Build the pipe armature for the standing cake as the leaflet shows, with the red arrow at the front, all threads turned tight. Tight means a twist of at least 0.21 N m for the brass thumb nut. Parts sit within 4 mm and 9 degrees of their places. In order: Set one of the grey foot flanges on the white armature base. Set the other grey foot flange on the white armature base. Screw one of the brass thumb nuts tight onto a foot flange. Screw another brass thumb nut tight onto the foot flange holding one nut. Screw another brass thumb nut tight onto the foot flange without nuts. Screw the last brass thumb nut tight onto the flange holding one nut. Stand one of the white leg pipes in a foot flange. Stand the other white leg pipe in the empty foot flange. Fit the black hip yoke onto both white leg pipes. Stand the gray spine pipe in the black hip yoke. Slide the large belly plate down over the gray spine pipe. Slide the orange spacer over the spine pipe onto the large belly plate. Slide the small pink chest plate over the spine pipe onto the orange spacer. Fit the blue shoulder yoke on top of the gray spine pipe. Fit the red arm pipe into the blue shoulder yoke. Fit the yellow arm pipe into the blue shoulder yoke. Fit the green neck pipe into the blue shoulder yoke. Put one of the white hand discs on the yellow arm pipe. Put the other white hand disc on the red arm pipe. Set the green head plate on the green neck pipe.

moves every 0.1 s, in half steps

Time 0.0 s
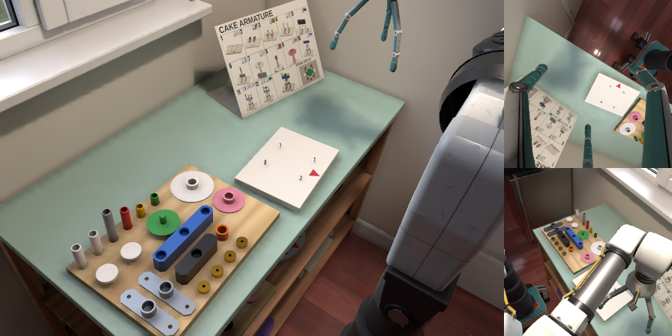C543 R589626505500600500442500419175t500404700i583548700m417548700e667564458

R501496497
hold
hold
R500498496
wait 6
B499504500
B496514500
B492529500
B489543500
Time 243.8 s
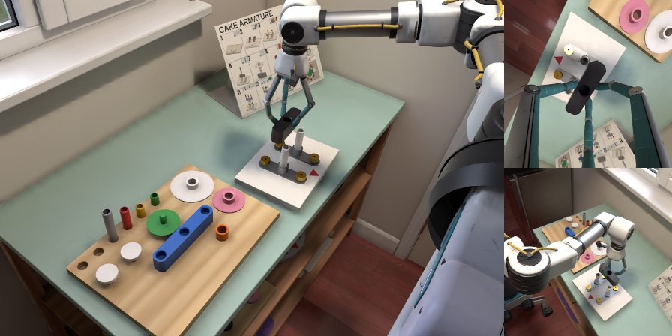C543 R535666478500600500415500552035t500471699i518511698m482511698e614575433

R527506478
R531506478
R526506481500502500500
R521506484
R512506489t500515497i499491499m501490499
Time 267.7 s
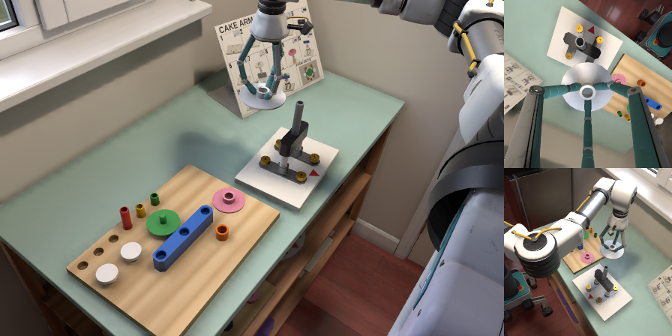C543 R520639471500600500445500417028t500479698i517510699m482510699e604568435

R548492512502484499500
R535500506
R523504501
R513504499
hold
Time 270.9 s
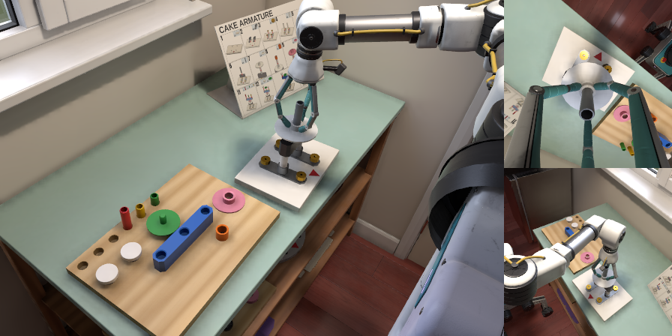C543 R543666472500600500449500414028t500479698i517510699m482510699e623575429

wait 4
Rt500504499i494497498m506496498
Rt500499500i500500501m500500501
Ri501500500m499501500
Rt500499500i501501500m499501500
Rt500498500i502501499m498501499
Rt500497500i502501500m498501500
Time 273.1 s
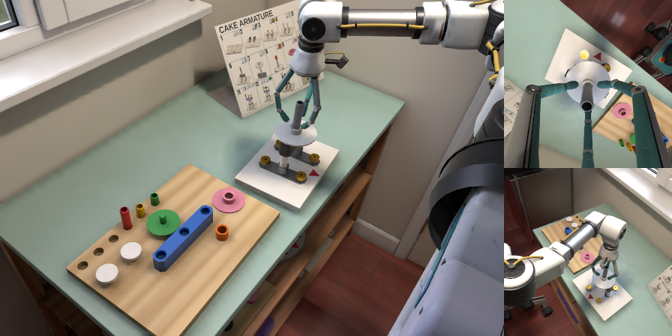C543 R543658472500600501449501414044t500471700i524514699m476514699e625574429

R500358496
R494364490499498498500
R488380479499496498500
R471416452499492498500
R452454426500488500500
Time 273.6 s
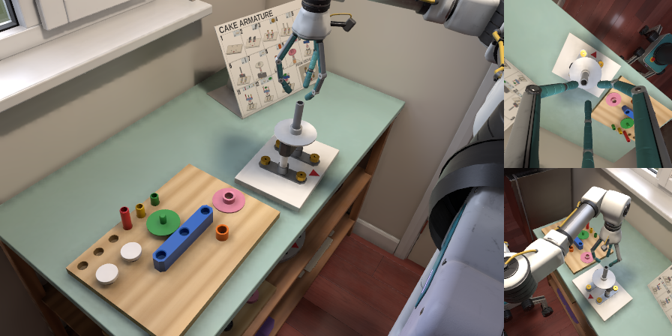C543 R541636469500600501451501413044t500471700i524514699m476514699e624571429

R435496403500484500500
R425526390500482500500
R424548387498480501500
R424560384498478501500
R425570386498478501500
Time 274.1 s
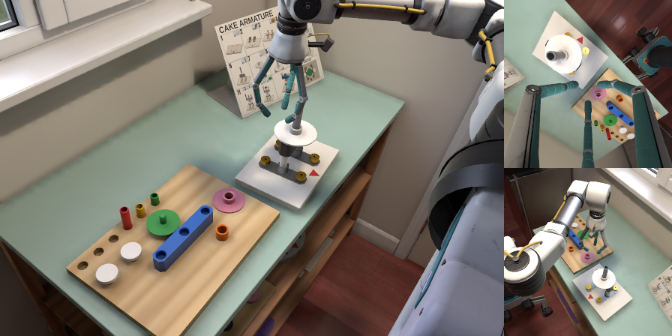C543 R527642449500600501463501407044t500471700i524514699m476514699e618572431

R428578387498476501500
R428582391500476500500e438496521
R429586393500476500500e433494519
R431588396500476500500
R434590397498478501500
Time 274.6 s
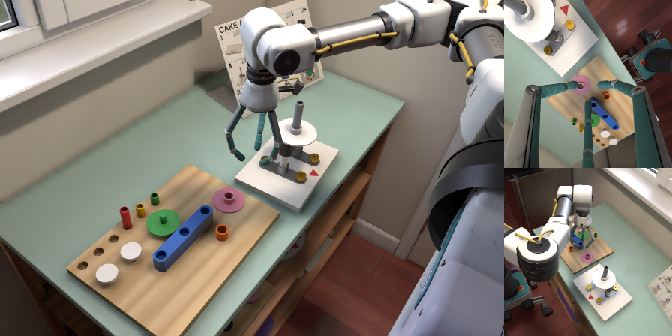C543 R513658429501600501478501403044t500471700i524514699m476514699e605572435

R436594401498478501500
R438598404498480501500
R444596412501480502500
R449590421501484502500
R460580435501486502500
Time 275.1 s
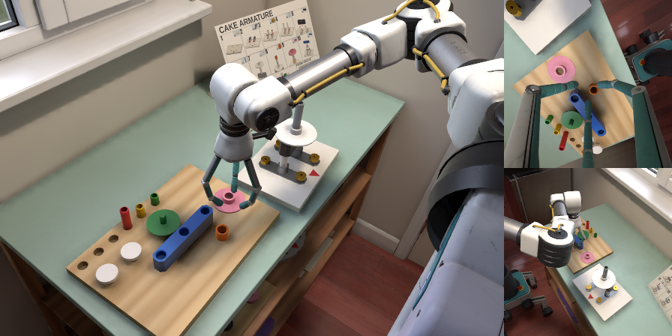C543 R502677412501600501490501400044t500471700i524514699m476514699e588579437

R469568449499490503500
R478556464
R486544476498496501500
R492532486
R496522489500498500500
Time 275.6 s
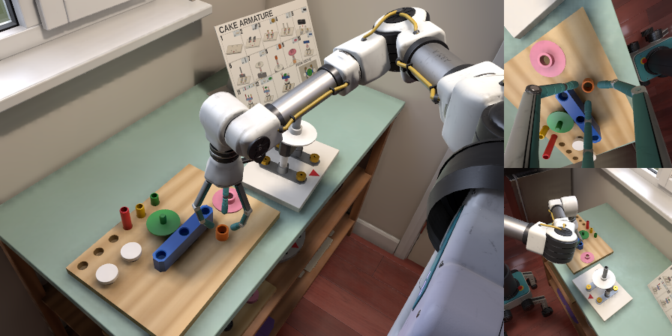C543 R498687406500600500494500400044t500471700i524514699m476514699e580585436

R499512494
R500506496
hold
hold
hold
R499510498e500498500
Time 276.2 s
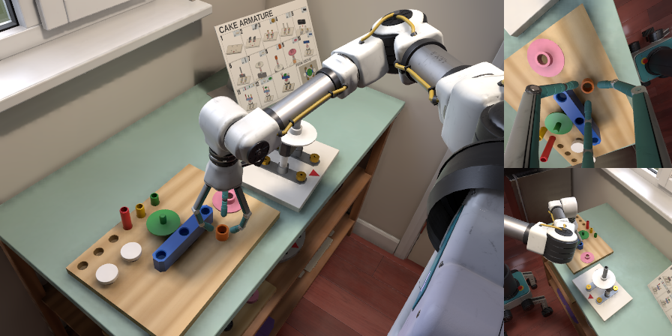C543 R498689406500600500495500400044t500471700i524514699m476514699e579586436

R500520500
R500532500
R502538499
R501534497
R501524497
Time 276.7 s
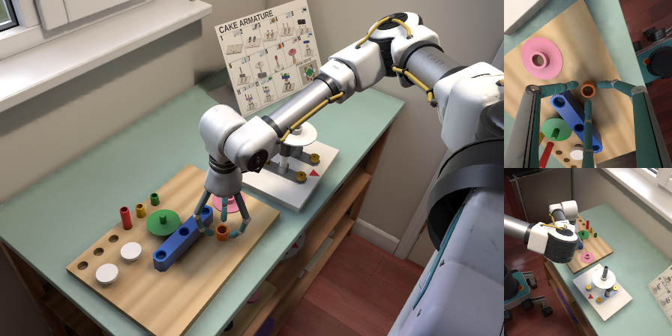C543 R498693406500600500495500400044t500471700i524514699m476514699e578588436

R501514497
hold
hold
Rt500503500i498498500m502498500
Rt500509500i493496500m507496500
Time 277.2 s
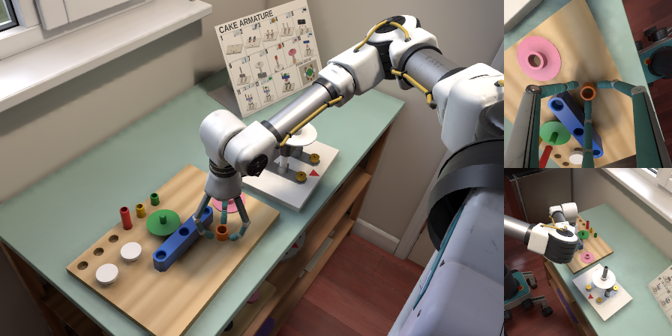C543 R498696406500600500495500400042t500472700i524514699m476514699e578589436

Rt500502500i499499500m502499500
Rt500506498i493496498m507496498
Rt500503500i498499500m502499500
Rt500504501i497498501m503498501
Rt500501500i498499500m502499500
Rt500504498i492495497m508495497
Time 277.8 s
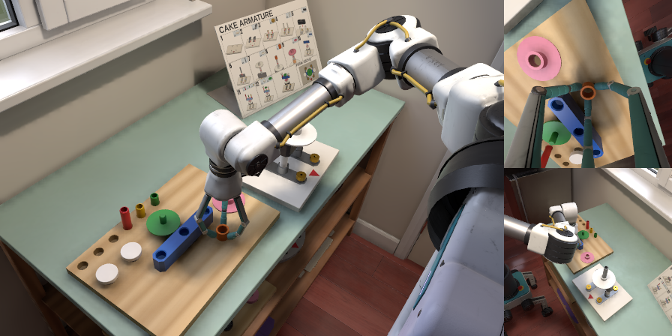C543 R498696406500600500495500400029t500479700i518511700m482510700e578589436

Rt500509496i487492495m513493495
hold
hold
hold
R499484498m511493496
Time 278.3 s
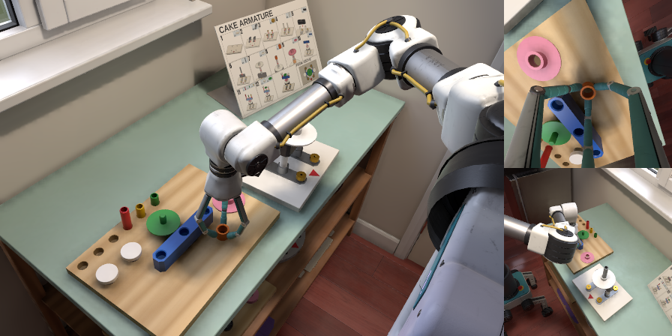C543 R498696406500600500495500400026t500480698i517510699m484510699e578589436

R500466500
R508436514
R519412531
R533396551500498500500
R542388568
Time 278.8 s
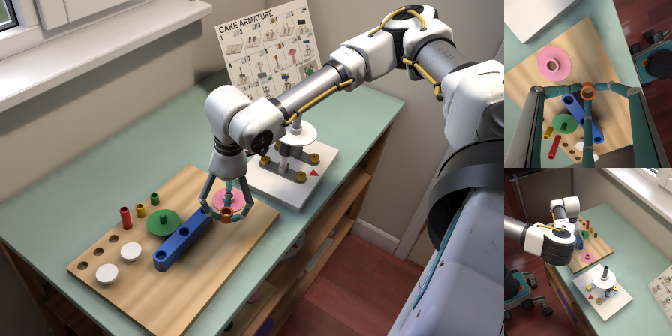C543 R501683411500600500495500400026t500480698i517510699m484509699e583584437

R547390581e585444501
R553392587
R555396591500498500500
R557400594
R558402596
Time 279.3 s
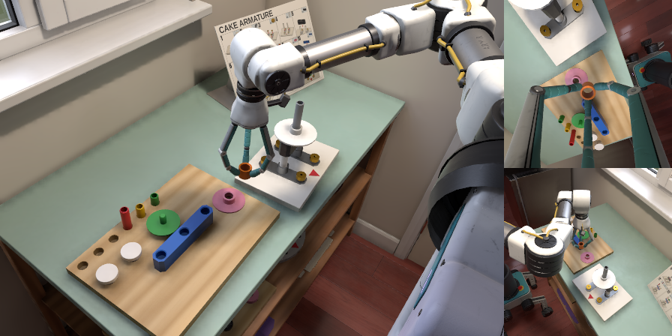C543 R511663429499600500496500400026t500480698i517510699m484509699e600574436

R562406599501498497500
R562408600501496497500
R565412601
R566416603
R568422602500498500500
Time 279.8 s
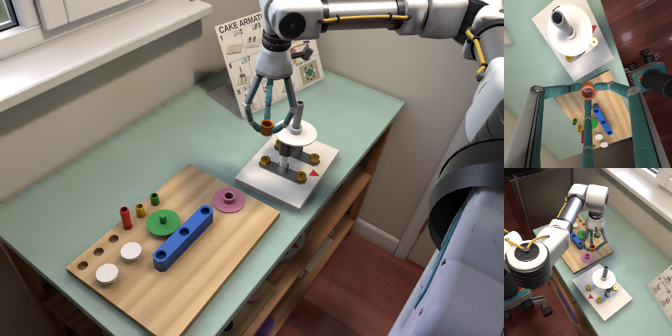C543 R521648447500600500498500400026t500480698i517510699m484509699e612571433

R568434597
R564444590
R558462575502498499500
R550474561
R541488546
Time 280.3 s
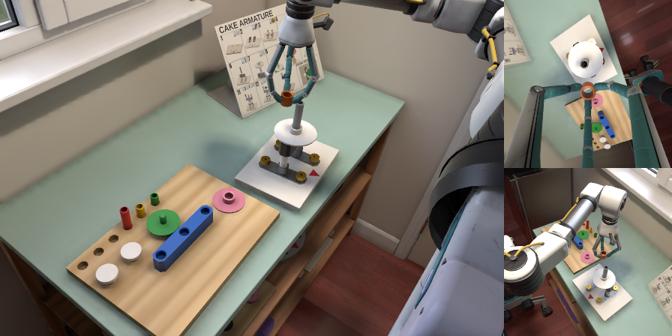C543 R534638466500600500499500400026t500480698i517510699m484509699e619570431

R534498532
R525504520
R517506511
hold
R504502500
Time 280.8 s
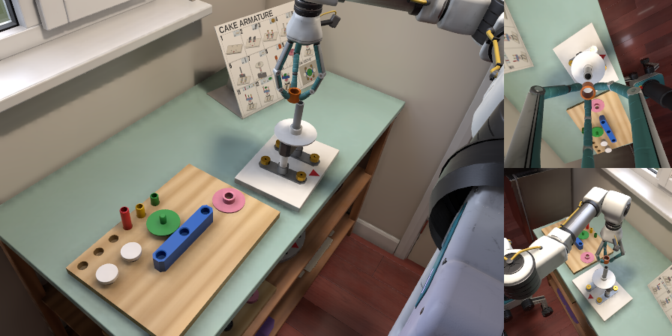C543 R538639470500600500499500400026t500480698i517510699m484509699e622571430

hold
hold
hold
R510500501t500507498m512494495
R517502506
R525504509
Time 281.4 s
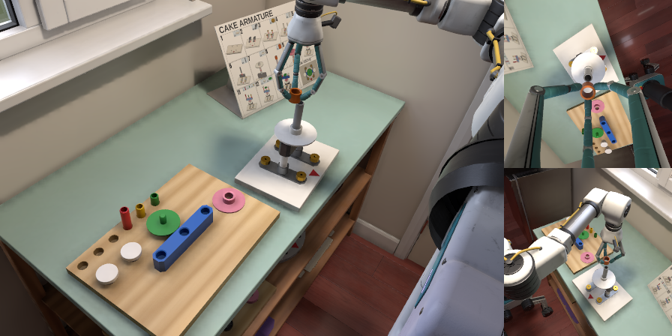C543 R539640470500600500499500400026t500480698i517510699m484509698e622571430

R526504510
R524506510
R518506508
R511506503i487493495m510494497
R505508502
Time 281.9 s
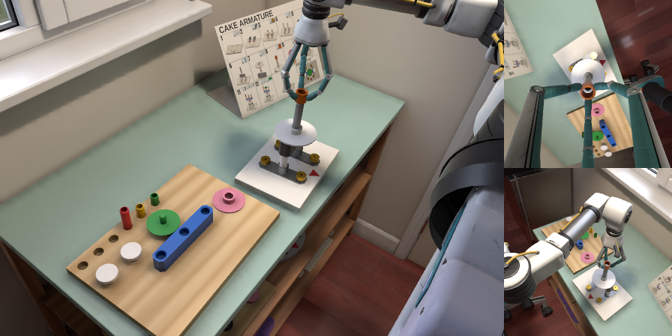C543 R543641472500600500499500400026t500480698i517510699m484509698e625571429

R503510498
R501512497
R501522497
R500532496
R500546496
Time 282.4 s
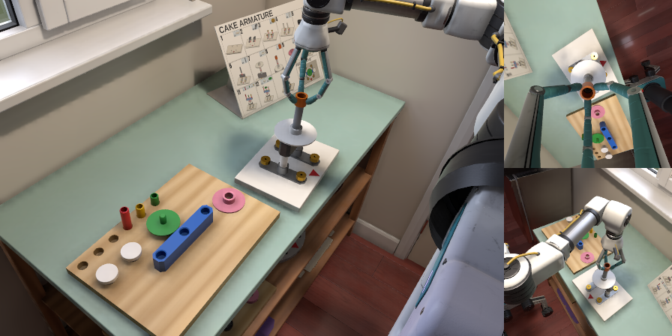C543 R543645473500600500499500400026t500480698i516510698m483509698e625572429

R500558496
R503566496i489492496m512494496
R501568497
R501562497
R500552496
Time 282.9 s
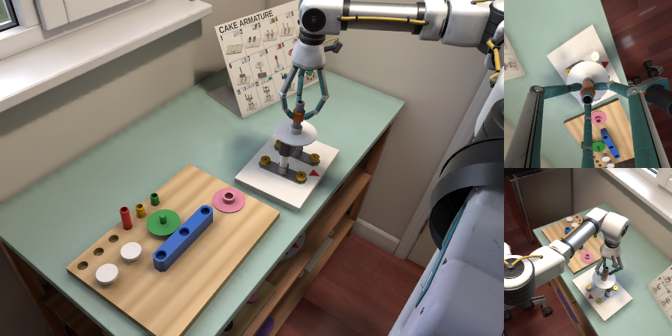C543 R543657473500600500499500400026t500479698i517509698m484509698e624574429

R500534496
hold
R501506497
hold
R501498497
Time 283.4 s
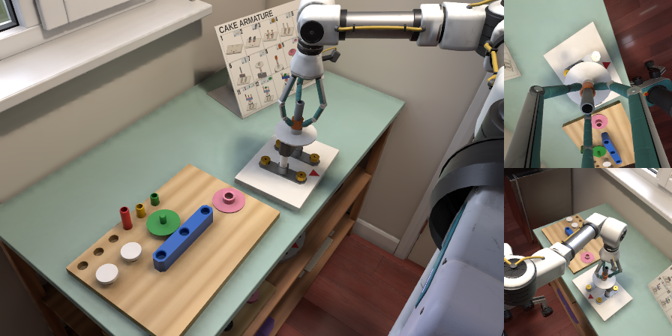C543 R543662473500600500499500400026t500479698i517509698m484509698e624575429

hold
Rt500506499i491495497m508495497
Rt500502499i497498499m503498499
Rt500499500i501500500m500501500
Rt500499500i501500500m499501500
Rt500498500i501501500m498501500
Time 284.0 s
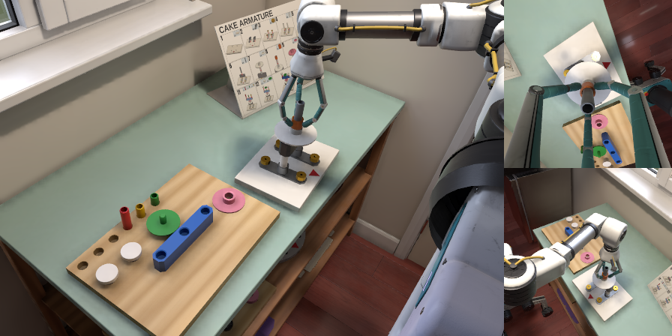C543 R543662473500600500499500400030t500478699i519510699m482510699e624575429

Rt500498500i502501500m498501500
Rt500496500i503502500m497502500
Ri504503500m496503500
Rt500497501i504502501m496502501
Ri503502501m497502501
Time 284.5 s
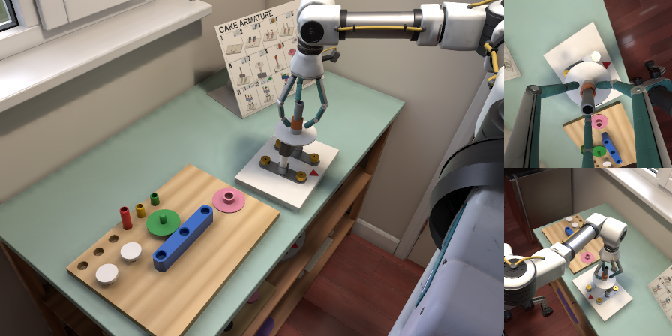C543 R543662473500600500499500400040t500473699i523513699m477513699e624575429

hold
hold
R500482496
R500462496t500498500i501501500m499501500
R500426496
R500396496t500499500
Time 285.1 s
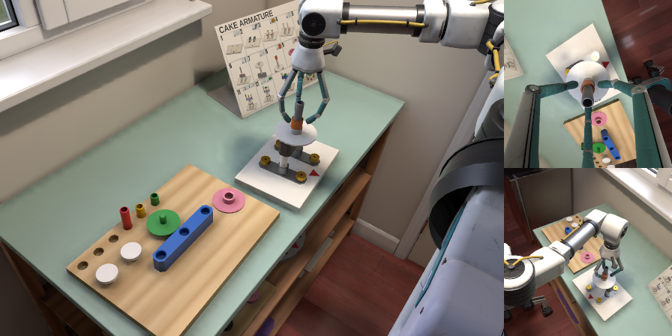C543 R543656473500600500499500400045t500470700i525515700m475515700e624574429

R496384493m499500500
R487392484
R463428463
R437470441
R415512421499498498500
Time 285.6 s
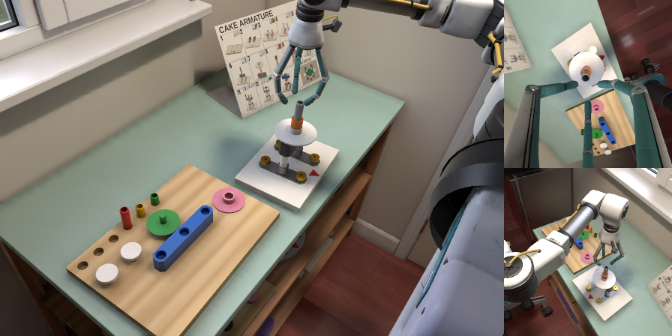C543 R539641469500600500499500400046t500470700i525515700m475515700e623572430

R403544412e446502523
R401566408500496500500
R402580410
R406588413
R410596415499498503500
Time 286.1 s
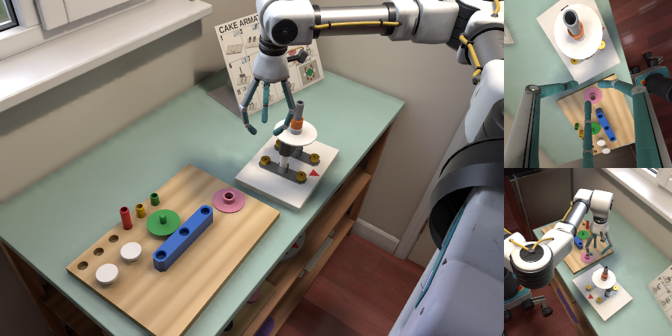C543 R521653453501600501501501400046t500470700i525515700m475515700e610574434

R414604420498498501500
R421610423498496501500
R430610431
R440608442e432538506
R455598456501498502500
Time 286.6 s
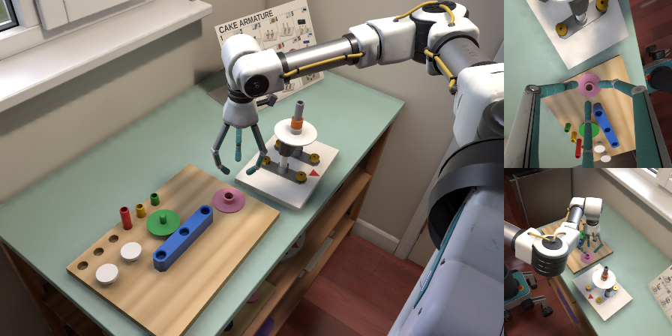C543 R505676438501600500503500400046t500470700i525515700m475515700e595581436

R468584467
R481568478
R490552485
R494536490
R497524495
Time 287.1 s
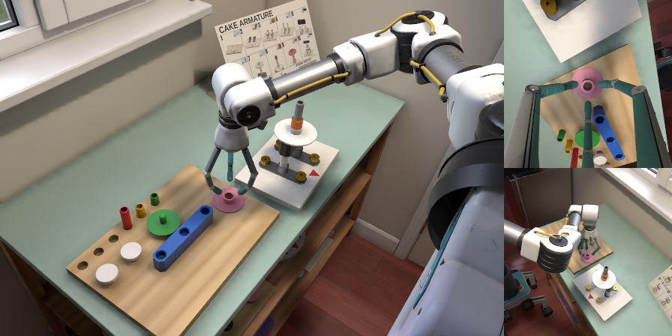C543 R501688435500600500503500400046t500470700i525515700m475515700e588586436

R498514497
hold
hold
R501500497
hold
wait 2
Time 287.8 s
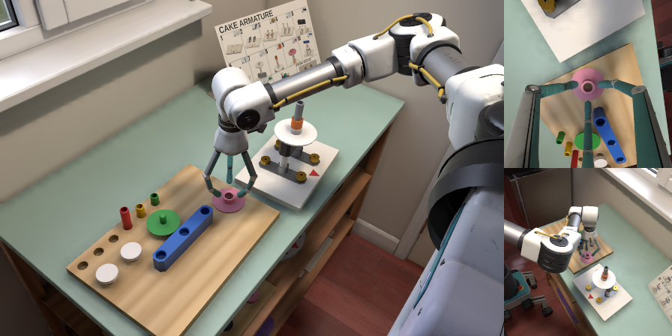C543 R501690435500600500503500400046t500470700i525515700m475515700e588587436

R501508497
R501518497
R501528497
R501532497
R501528497
